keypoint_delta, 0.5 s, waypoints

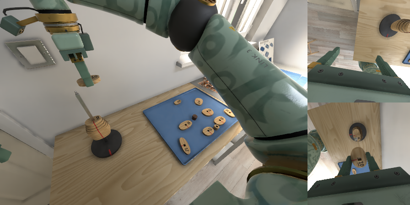R -203 155 283, 0 100 0, -54 0 84, 42. L -364 220 55, 0 100 0, 88 0 47, 110. Base. Head -28 42. Camera 518, 0 67 74, 100 0 0

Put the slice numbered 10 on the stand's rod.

R462505476498501504503501496
